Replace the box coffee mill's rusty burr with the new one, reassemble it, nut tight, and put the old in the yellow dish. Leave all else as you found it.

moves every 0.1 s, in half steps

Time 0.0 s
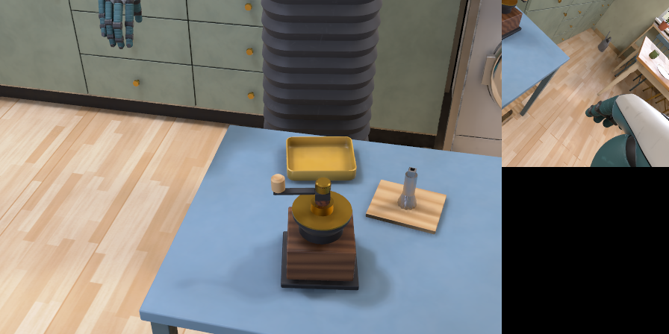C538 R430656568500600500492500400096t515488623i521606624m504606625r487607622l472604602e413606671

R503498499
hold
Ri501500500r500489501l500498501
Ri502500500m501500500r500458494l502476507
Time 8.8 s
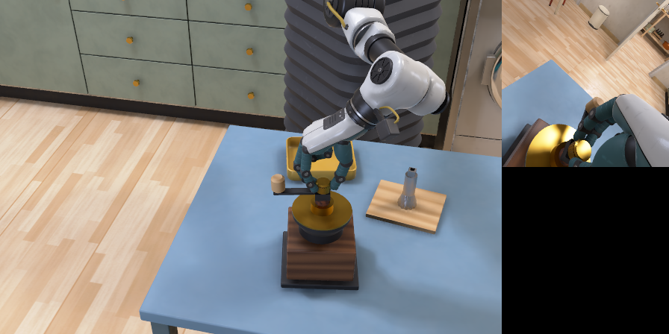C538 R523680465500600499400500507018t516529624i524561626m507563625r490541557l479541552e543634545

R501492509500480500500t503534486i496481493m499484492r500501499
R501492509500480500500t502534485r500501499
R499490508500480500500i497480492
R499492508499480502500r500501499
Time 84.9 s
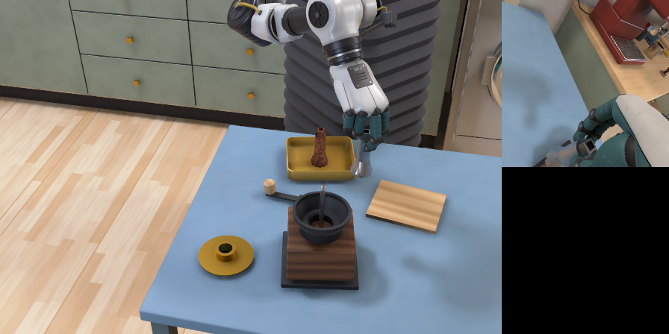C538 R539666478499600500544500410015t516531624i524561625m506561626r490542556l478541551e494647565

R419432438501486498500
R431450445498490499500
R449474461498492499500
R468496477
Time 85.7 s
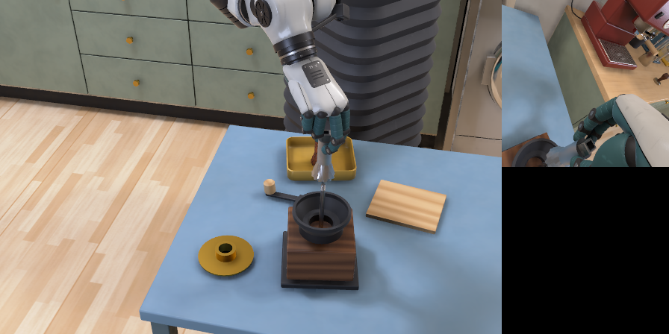C538 R523658465500600500552500414015t515531624i524561625m506561626r490542556l478541551e489635558

hold
R502498505
R502506505496504499500
R500518504493506497500
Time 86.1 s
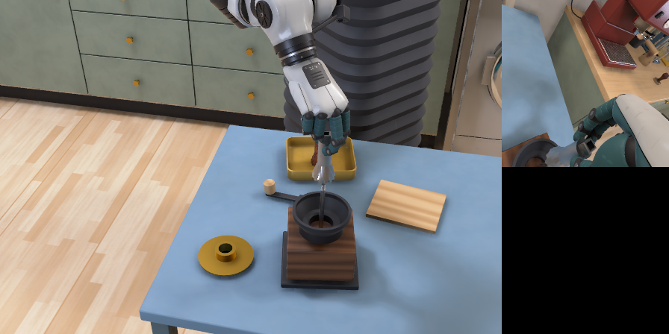C538 R523659465501600499551499414015t515531624i524561625m506561626r490542556l478541551e488635559

R500522504494506498500
R499520504
R501520503
R501528503
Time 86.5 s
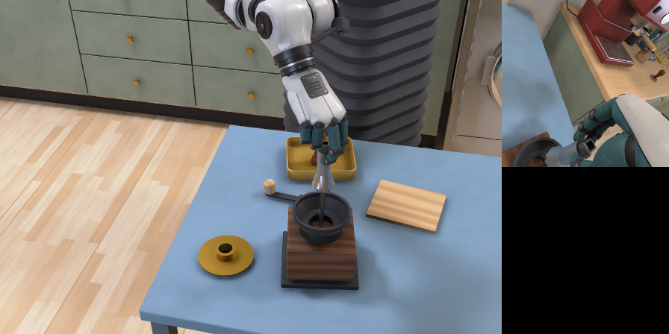C538 R523664465502600497549496413015t515531624i524561625m506561626r490542556l478541551e487637561

R503542503
R500552504
R501558503
R500560504
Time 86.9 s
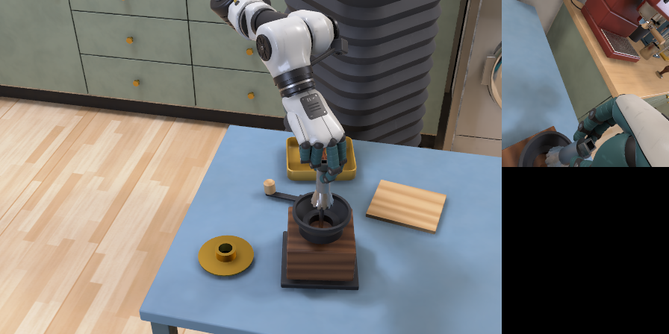C538 R523675465502600497549497413015t515531624i524561625m506561626r490542556l478541551e489641563

R501558503
R501550503
R501538503
R501524503
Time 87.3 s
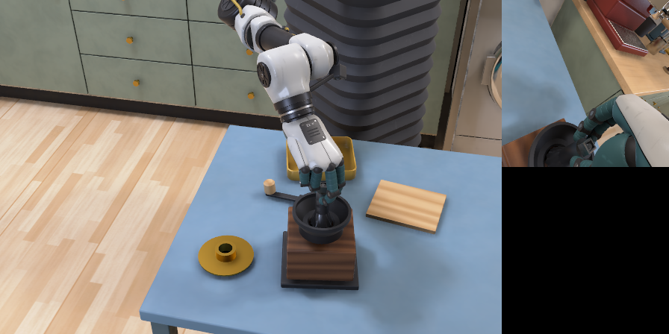C538 R523686465502600497549497413015t515531624i524560625m506561626r490542556l478541551e492646565

R501512503
R501506503
hold
hold
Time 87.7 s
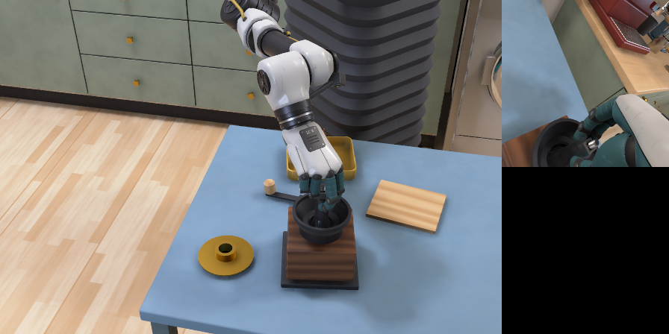C538 R523689465502600497549496413015t515531624i524560625m506561626r490542556l478541551e493647565

hold
R501498503t501510497i499494498m500494497
Rt500499500i500499500m500499500
Rt500498500i500502500m500502500
Rt500497500i500505500m500504500
Rt500493500i500509500m500509500r500499502l500499501
Ri499508500m500508500r501497503l501497503
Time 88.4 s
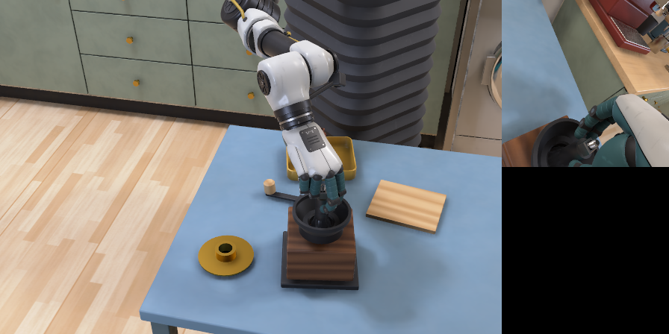C538 R523689465502600497549496413029t515524624i524568626m506568626r490541557l478541552e493647565

Rt500497500i499504500m500504500r500499506l501498505
Rr500500504
R501484503t500491500i500510500m500510500r500499503l500500502
R501462503t500490500i500511500m500511500r500500502l500500502
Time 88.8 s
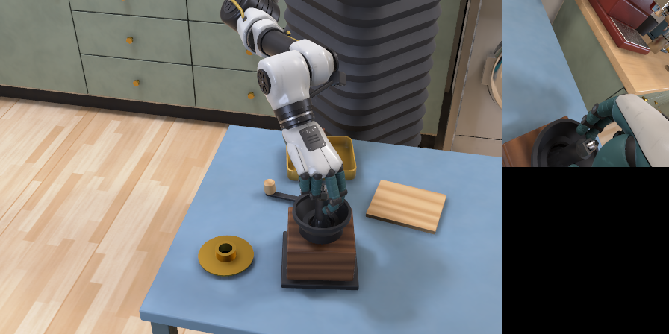C538 R523688465502600497549497413042t515518624i524575626m506576626r490540562l479539556e493647565

R500442504t500491500r500500502
R500430504r500500502
R486440503500502500500r500500502l501500502
R466460504500508500500r500500502
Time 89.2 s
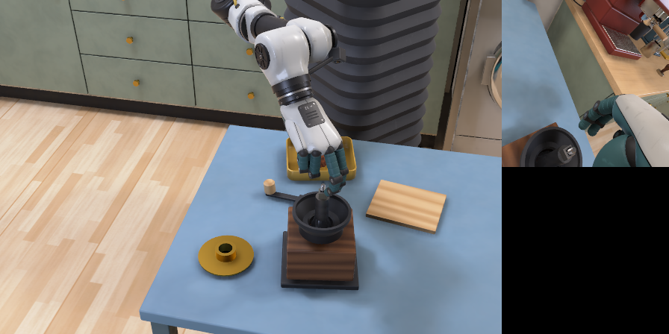C538 R521676465502600497548496412054t515512624i524581626m506581626r490540565l479539558e489642564

R437494508502516501500
R410526510502524501500l500500501
R393550510502530501500
R389566510502536501500
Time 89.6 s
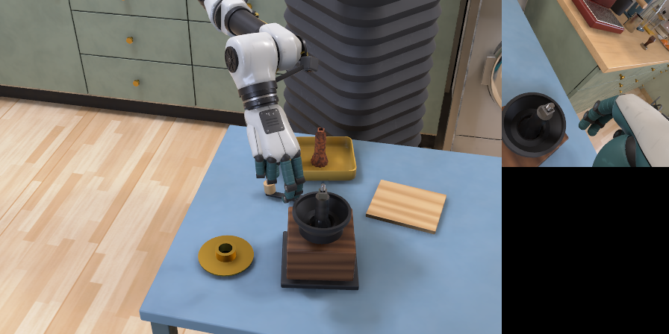C538 R503683467501600498532498405054t515512624i524581626m506581626r490540566l479539560e478635569

R393576510502538501500
R399584510502536501500
R415584508502530501500
R435580507502524501500
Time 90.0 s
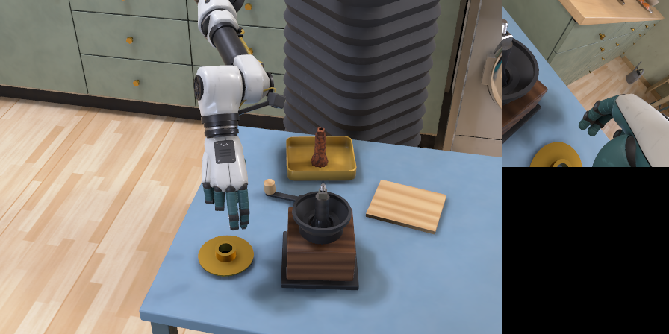C538 R484700468501600500509500400054t515512624i524581626m506581626r490540566l479539560e476637572

R457564505501514503500
R479548505
R492526503499502502500
hold
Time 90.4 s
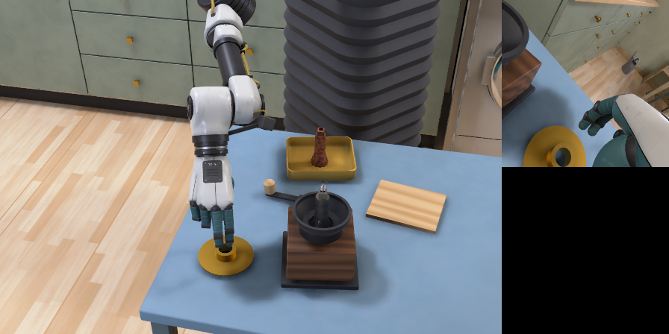C538 R479709468500600500504500400054t515512624i524581626m506581626r490540566l479539560e481642572

hold
R503496503
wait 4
R502494501
hold
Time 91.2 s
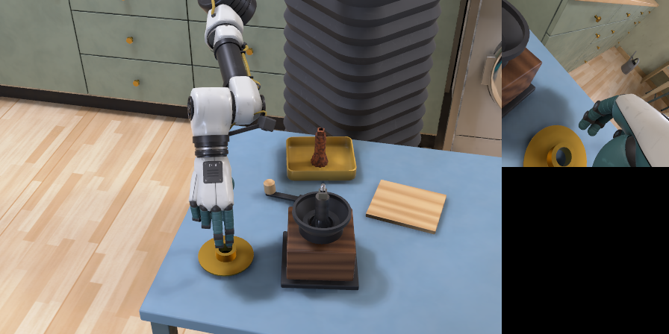C538 R479709468500600500504500400054t515512624i524581626m506581626r490540566l479539560e482643572

hold
hold
R503512503
R503530503
R501544503
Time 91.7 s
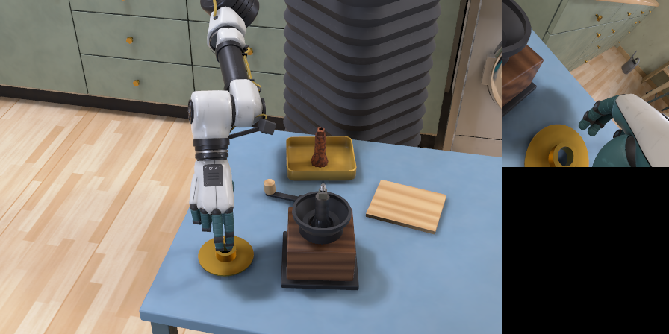C538 R479712468500600500504500400054t515512624i524581626m506581626r490540566l479539560e484644571

R502546501
R501538503
R503526503t500505500i500495500m500494500
R503514503
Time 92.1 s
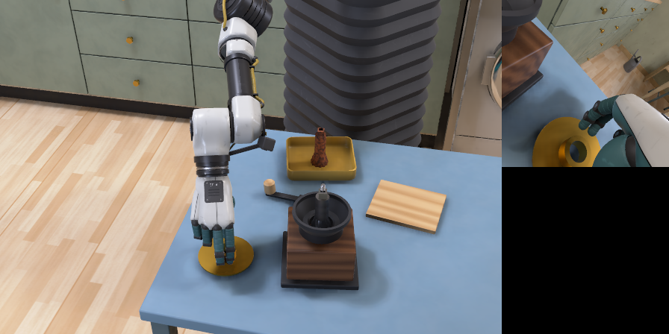C538 R479720468500600500504500400052t515513624i524580626m506580626r490540566l479539560e490647569

R503506503t500505500i500495500m500494500
Rt500504500i500495500m500494500
R501498503t500504500i500494500m500494500
Rt500504500i500494500m500494500
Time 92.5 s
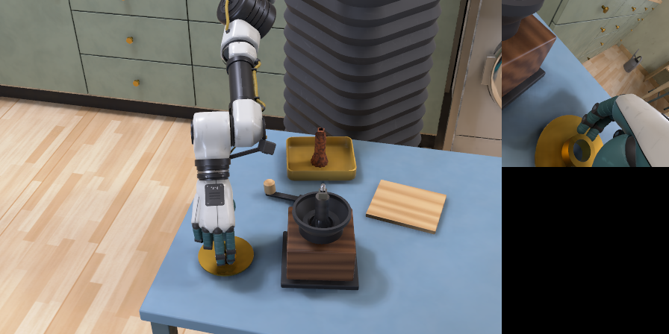C538 R479722468500600500504500400038t515519624i524572626m506571626r490540566l479539560e491648568

Rt500504500i500494500m500494500
Rt500499500i500494500m500499500
Rt500505499i500497499m500497498
Rt501514497i499495498m500494497r500501498l500501498
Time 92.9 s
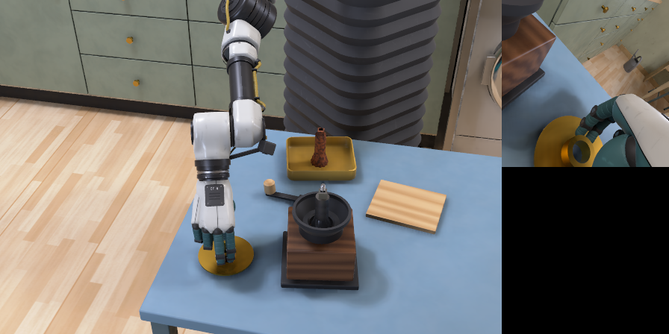C538 R479722468500600500504500400035t515518625i524568626m506569626r490540566l479539560e492648568

Rt501518496i499495498m500493497r500500497l501500497
Ri499494499r500500497l501500497
Rt501516497i499493498m500492498r500500497l501500497
Ri499492498r500500497
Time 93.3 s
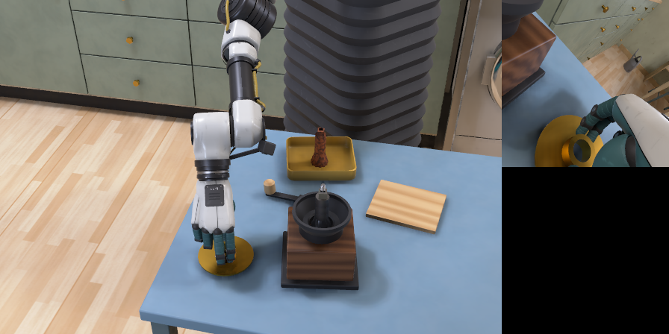C538 R479722468500600500504500400033t515521624i524569625m507569625r490540563l479539556e492648568

R503484503r500500497l500500498
R503464503r500500497l500500498
R505436504500502500500
R509406504500504500500m499492497r500501497l500501498
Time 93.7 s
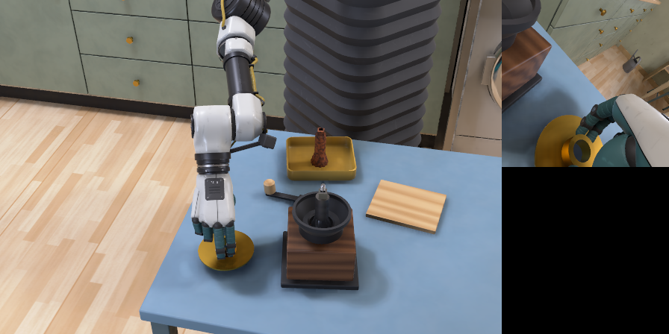C538 R479716468500600500504500400033t515520624i524568625m507568626r490540559l479539553e487646570

R523384502500506500500t501518496i499492498m499491497
R539370500500508500500t501520496i499491498m499490497
R556372498501512498500t501522495i499490497m500489496r499501499l500501499
R570374497500514500500
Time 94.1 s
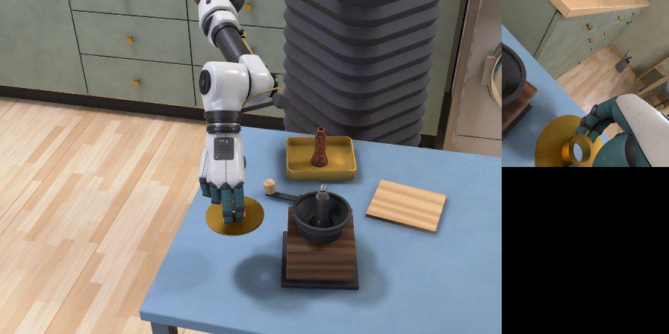C538 R486693468500600499498499400032t515521624i524568625m506568626r490541557l479540552e475637573

R583384496500516500500r500501499l500501499
R592392495502518501500r500502499
R604406493503518499500
R610422494501516498500
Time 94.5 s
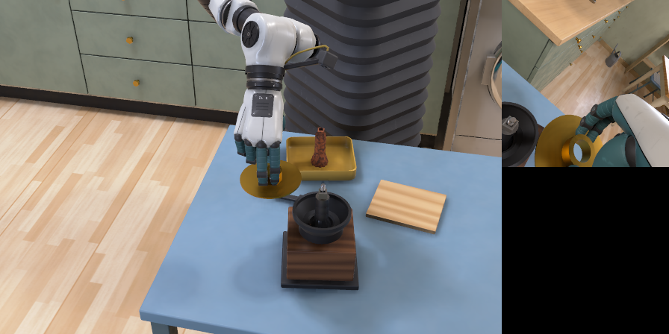C538 R503672467500600500486500401032t515521624i524568625m507568626r490543556l478541551e482638567

R608444493500514500500
R592472495500510500500
R570496497502506501500
R539514500
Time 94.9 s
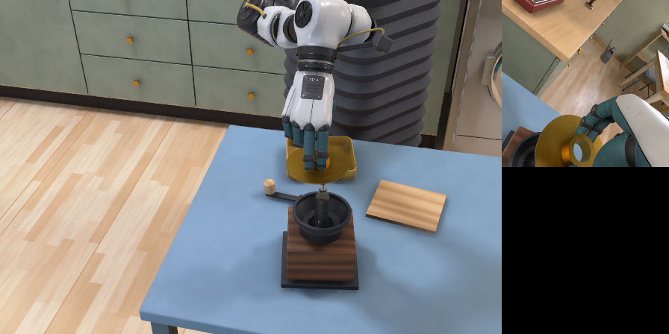C538 R521666465500600500479500402032t515521624i524568625m507568626r490543556l478541551e503648561

R516516502500502500500
hold
hold
hold
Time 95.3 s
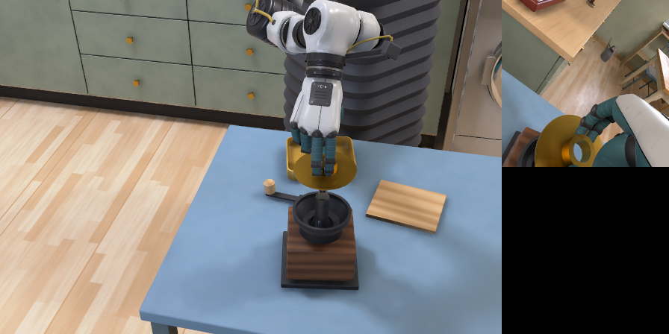C538 R523669465500600500478500402032t515521624i524568625m507568626r490543556l478541551e506650561

Rt503522495
R501500503
R501518503501500503500
R499538502503500503500
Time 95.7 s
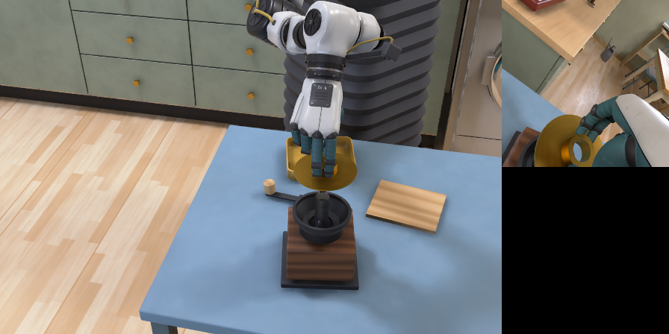C538 R523670465500600500478500402032t516521624i524568625m507568625r490543556l478541551e507650561

R500552500
R499552502
R501540503
R501528503
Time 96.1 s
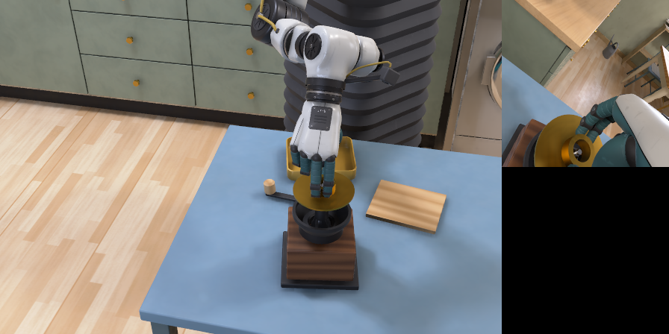C538 R523681465499600502478502402032t516521624i524568625m507568625r490543556l478541551e509653563

R501526503
R500534504
R500534504
R501528503
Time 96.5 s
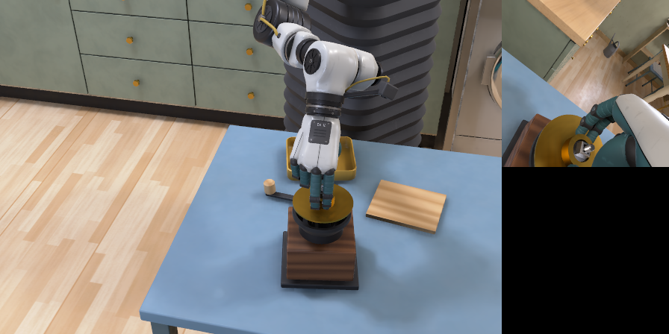C538 R523687465499600502478501402032t516521624i524568625m507568625r490543556l478541551e510655565

R501518503
R501510503
R501502503
hold
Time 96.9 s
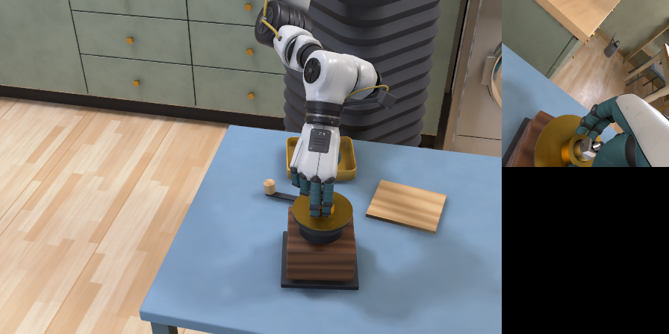C538 R523691465499600502478501402032t516521624i524568625m507568625r490543556l478541551e510656566

Rt501522494i498490498
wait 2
Rt500511498i499495499m500494498
Rt500499500i501500500m500499500
Rt500498500i500502500m500502500
Rt500496500i500504500m500504500
Rt500494500i500509500m500510500r500499502l500499501
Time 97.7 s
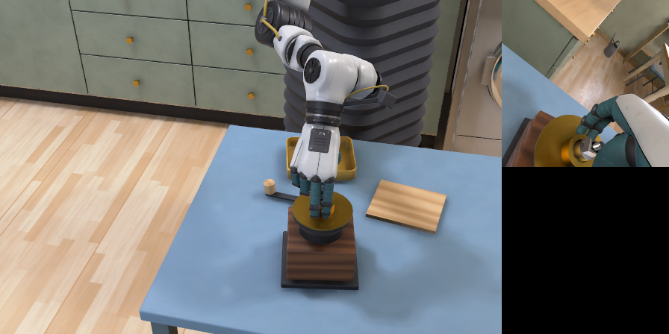C538 R523691465499600501478501402040t516517624i524572626m507572626r490543556l478541551e510656566

Rt499494500i500508500r500500504l501497503
Rt499499500m500505500r500499505l501498505
Rr500499503
R501486503r500497504l500500502
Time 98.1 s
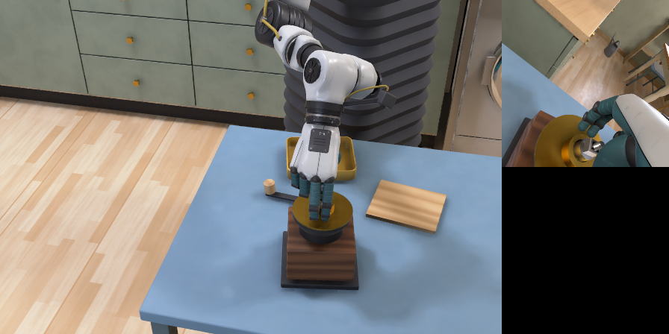C538 R523691465499600502478501402049t515515624i524578626m507579626r490542561l479539556e510656566

R501468503r500498503l500500502
R501446503r500499503
R499432502r500500502l500500502
R500428506r500500502
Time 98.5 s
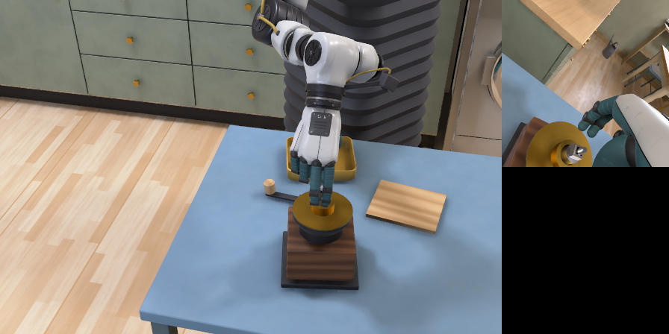C538 R523681465499600501478501402049t515515624i524579626m507579626r490540565l478539558e509654564

R500430515500502500500l501500502
R498450533500504500500t500503500i500498500m500498500
R496480554500508500500t500510499i499495500m500495499r500501499l500501500
R492516576500512500500t500504500i500498500m500497500r500501500l500500501
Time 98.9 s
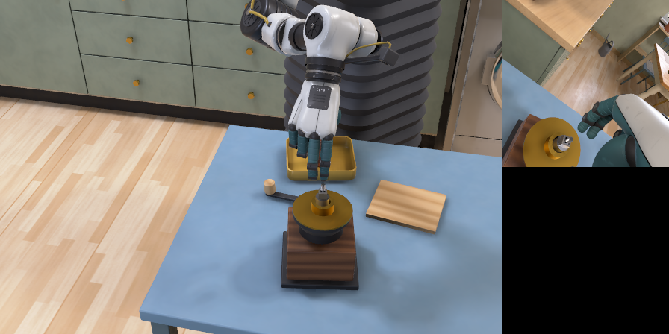C538 R522674472499600501474501403040t515521624i523575626m507575625r490540565l479539559e503652565

R489546594500516500500t501511498i499494499m500494498r500500498l500500499
R486570602501518498500t500497500i500499500m499500500r500500501l500500501
R489586601501518498500m500501500
R490594593499518497500t499494501i501502500
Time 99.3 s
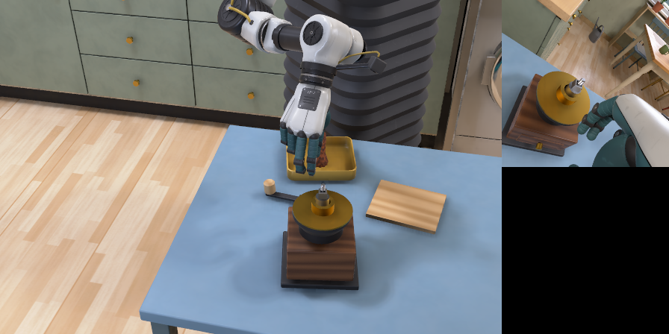C538 R520688491500600501463500407039t515520624i523574625m506574625r490541566l478539560e491657581

R493598585498518499500
R494592571500514500500i500501500
R497580552500510500500
R498562533
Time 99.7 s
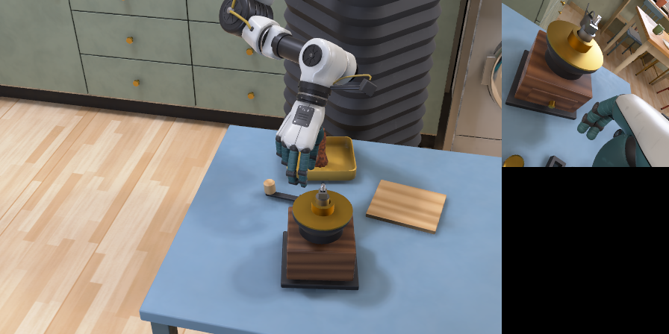C538 R518706504500600500454500411042t515518624i524575625m507575625r490541566l478539560e490663596

R499544519
R501526509
hold
hold
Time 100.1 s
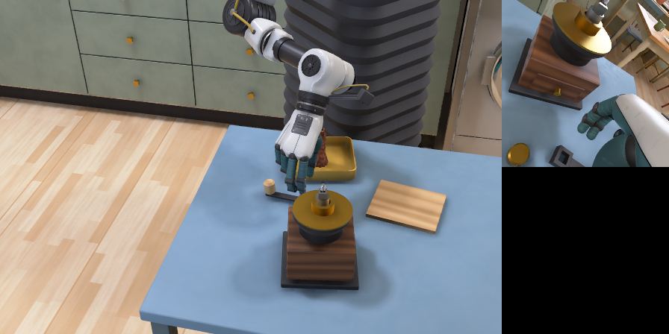C538 R518711506500600500454500411042t515518624i524575625m507575625r490541566l478539560e492665600

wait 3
R503498499
R501498498
hold
hold
R502498501
hold
R502500501
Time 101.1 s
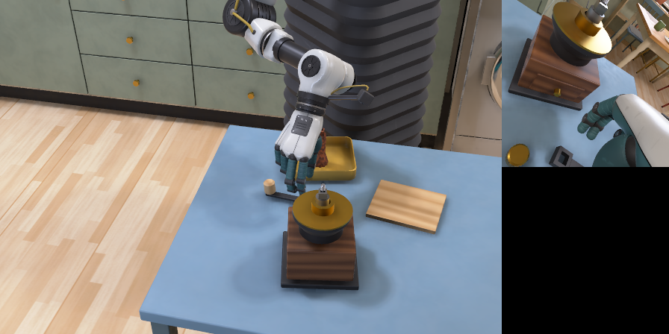C538 R518711505500600500454500411042t515518624i524575625m507575625r490541566l478539560e492665600

R501512503498500495500
R501528503495500492500
R500542504495500492500
R501548503497498492500
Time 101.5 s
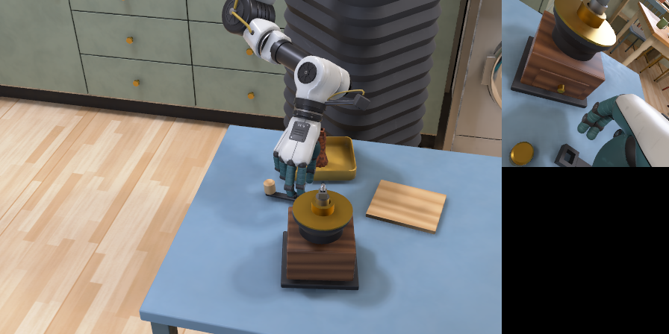C538 R518716506504600497454500411042t515518624i524575625m507575625r490541566l478539560e492666602

R501540503
R502528501t500505500i500495500m500496500
R502518501
R502510501t500505500i500495500m500496500
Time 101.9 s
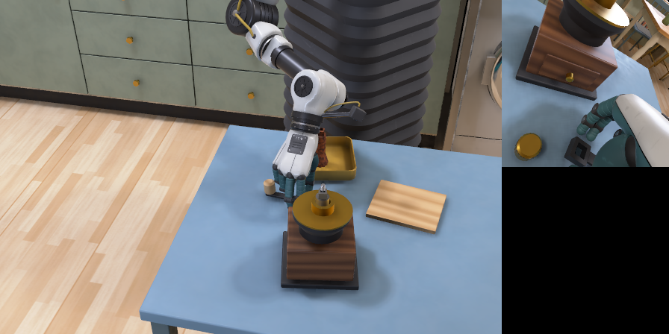C538 R518723506506600497455500411035t515522624i524571625m507572625r490541566l478539560e494667604

R502504501t500504500i500495500m500496500
Rt500504500i500495500m500496500
Rt500504500i500495500m500496500
Rt500504500i500495500m500496500
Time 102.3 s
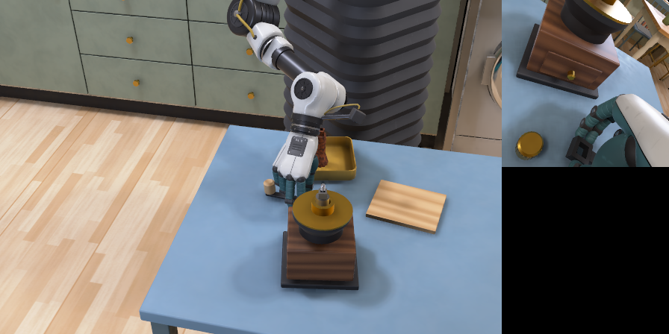C538 R518724506506600497455500411025t515526625i524566626m506567625r490541566l478539560e494667604

Rt500500499i500499500m500496500
Rm500496501
Rt500507499i500496499m500499500
Rt502518496i499491497m499495497r500500497l501500498
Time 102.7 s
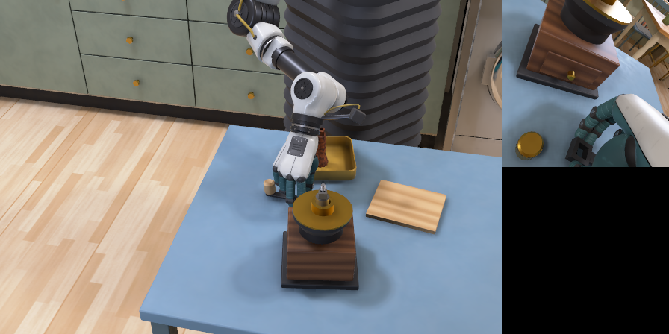C538 R518724506506600497455500411024t515526624i524564626m507564626r490541566l478539560e494667604

Rt503526492i498488496m499491495
Rt503526491i498486496m499489495r500500497l501500497
Rr500500497l501500497
R502484501r500500497
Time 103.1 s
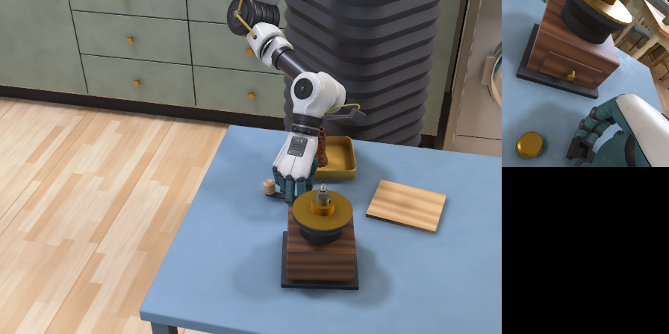C538 R518724506506600497455500411021t515529624i524564626m506564625r490541562l479539557e494667604

R503462499i498486495r500500497l500500498
R502430488499498502500r500500497l500500498
R504398474501492503500
R507378454502486505500r500501497l500501498
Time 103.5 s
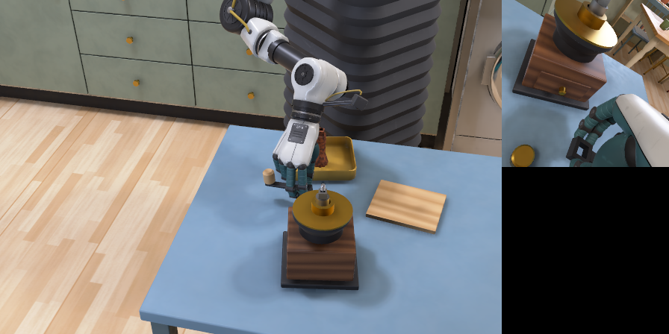C538 R518713504506600497457500410020t515529624i524563625m506564625r490540559l479539554e489664600

R512370436503478508500
R513374422505474510500
R514378413505470510500r499501499l500501499
R515384407503470510500
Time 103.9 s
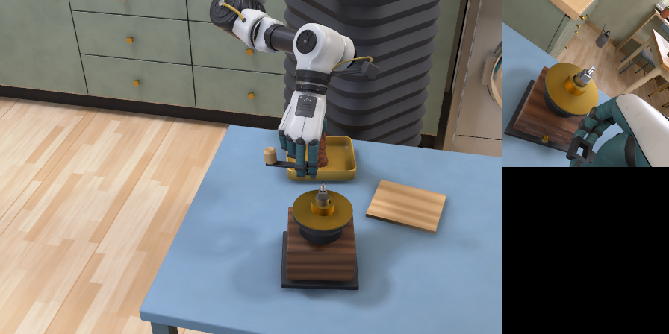C538 R520689489500600500472500404020t515529624i524563625m506564625r490541557l479541552e487655582

R517388401503470510500
R517406408501474509500r500501499l500501499
R516428416499480508500
R510460435500486506500
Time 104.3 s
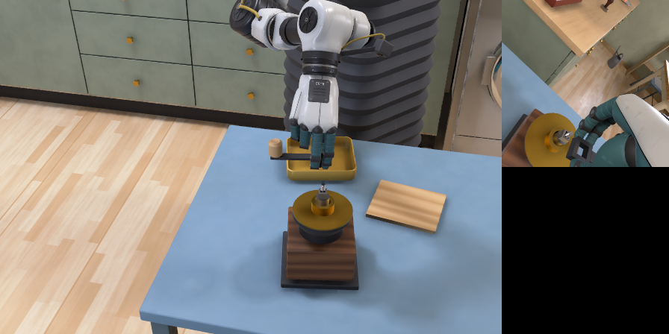C538 R522670471495600501490501401020t515529624i524563625m506564625r490543556l478542551e500650565

R507490460
R503508482
R501508496497500501500
hold
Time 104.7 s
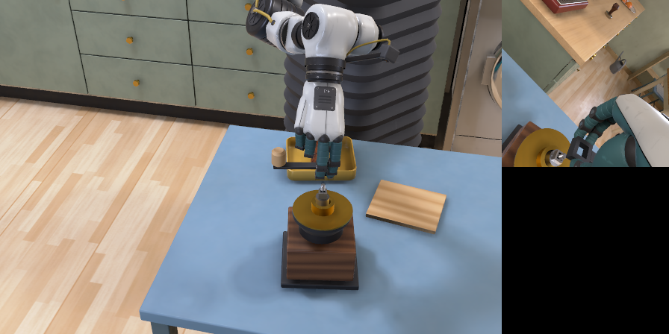C538 R523670465493600501493501400020t515529624i524563625m506564625r490543556l478542551e506650561

hold
hold
hold
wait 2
R500494504
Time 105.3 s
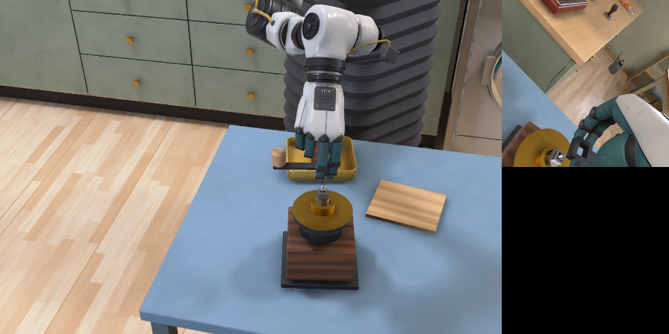C538 R523670465493600501493500400020t515529624i524563625m506564625r490543556l478542551e506650561

hold
hold
hold
R499512502499504497500
R499528502498506493500
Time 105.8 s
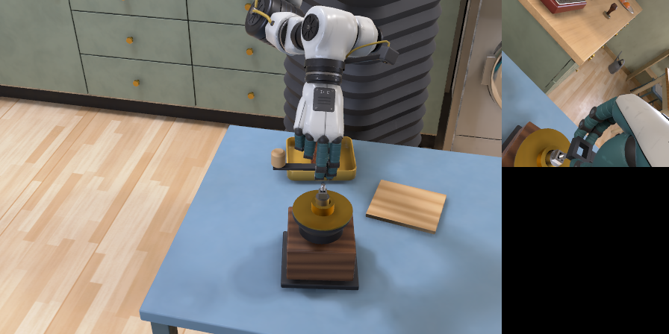C538 R523672465494600500491500400020t515529624i524563625m506564625r490543556l478542551e506650562

R499542504498506493500
R501544503
R501536503
R501524503
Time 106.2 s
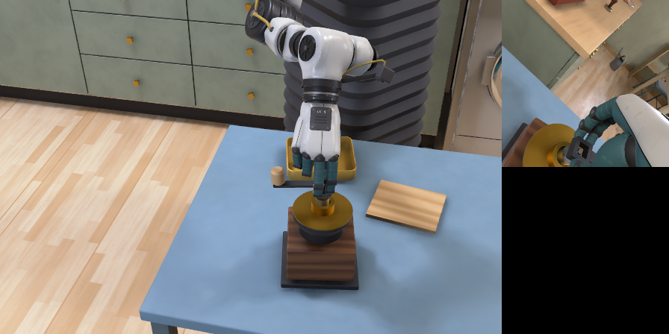C538 R523681465497600500490500401020t515529624i524563625m506564625r490543556l478542551e506653564

R501516503
R501514503
R501510503
R501504503
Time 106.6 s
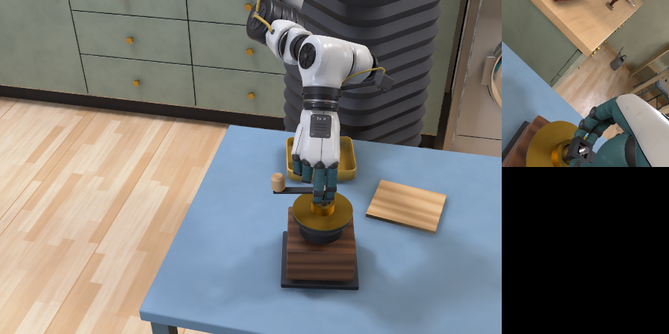C538 R523684465497600500489499401020t515529624i524563625m506564625r490543556l478542551e506654565

hold
R501498503
hold
hold
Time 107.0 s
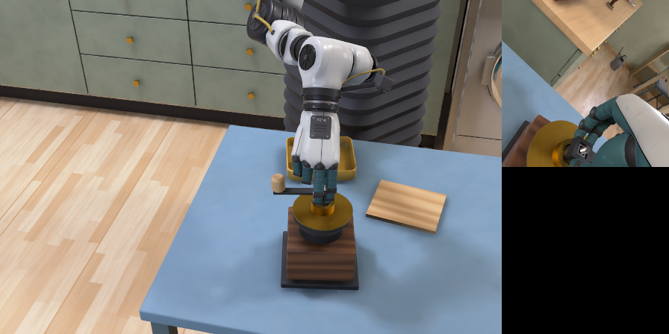C538 R523684465497600500489499401020t515529624i524563625m506564625r490543556l478542551e506654565

Rt502513497i498493498m500494498
Rt500499500i500499500m500499500
Rt500498500i500502500m500502500
Rt500496500i501504500m500504500
